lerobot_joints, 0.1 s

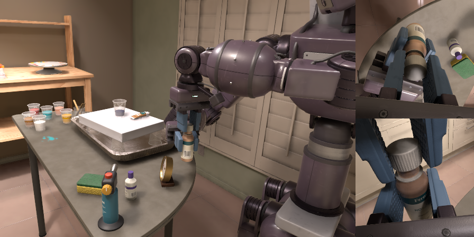R joints 8 40 2 118 -78 36 -58, 563 -261 927, 64 76 -7, 76 -65 -1, 32. L joints 103 -1 -67 61 -101 93 147, 563 -264 980, -1 0 -100, 91 -40 -1, 25. Torso joints 187. Camera 1125 151 1222, -74 -60 -31, -64 77 5
{"right_j1.pos": 7.7, "right_j2.pos": 39.6, "right_j3.pos": 1.8, "right_j4.pos": 117.6, "right_j5.pos": -77.8, "right_j6.pos": 36.0, "right_j7.pos": -58.3, "right_grip.pos": 34, "left_j1.pos": 103.1, "left_j2.pos": -0.9, "left_j3.pos": -67.0, "left_j4.pos": 60.9, "left_j5.pos": -100.6, "left_j6.pos": 93.2, "left_j7.pos": 147.5, "left_grip.pos": 27, "t1.pos": 186.9}

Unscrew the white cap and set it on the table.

{"right_j1.pos": 7.7, "right_j2.pos": 39.5, "right_j3.pos": 1.8, "right_j4.pos": 117.6, "right_j5.pos": -77.8, "right_j6.pos": 36.0, "right_j7.pos": -58.4, "right_grip.pos": 24, "left_j1.pos": 103.1, "left_j2.pos": -1.1, "left_j3.pos": -66.6, "left_j4.pos": 60.6, "left_j5.pos": -100.9, "left_j6.pos": 93.9, "left_j7.pos": 160.8, "left_grip.pos": 0, "t1.pos": 186.9}
